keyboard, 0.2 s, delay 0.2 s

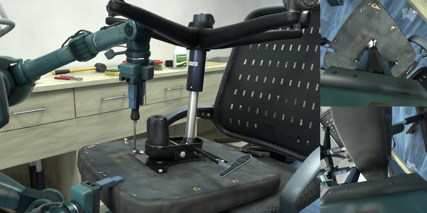R -108 379 686, 61 9 79, -8 100 -5, 73. L -70 188 882, -6 99 12, 48 -8 87, 30. Camera 988, 0 22 98, 100 1 0

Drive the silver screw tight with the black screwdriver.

R> x10 L> a1 s1 k1 e24 j3 x29
